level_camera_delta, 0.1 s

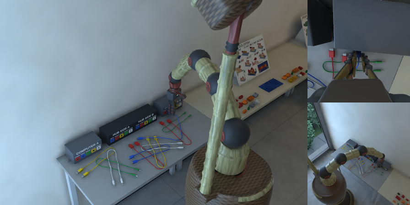R 163 1377 1707, 0 100 1, 66 0 76, 15. Base. Camera 1423, 2 61 79, 100 -3 0

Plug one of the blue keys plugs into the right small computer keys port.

R497500504500500500494 B500500500
